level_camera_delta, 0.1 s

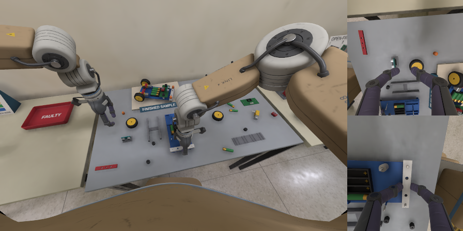R 41 538 201, 0 100 -4, 18 -4 -98, 12, tips 0 -12 144, 0 17 146. L -271 438 293, 0 100 1, -17 -1 98, 24, tips 0 21 146, 0 -20 147. Base. Head 0 54. Camera 1373, 0 81 58, 100 0 0

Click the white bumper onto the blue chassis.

R500502499500500500504t500498499i500503500 L500500500500500500501t500500500i500500500 B500500500 E501500
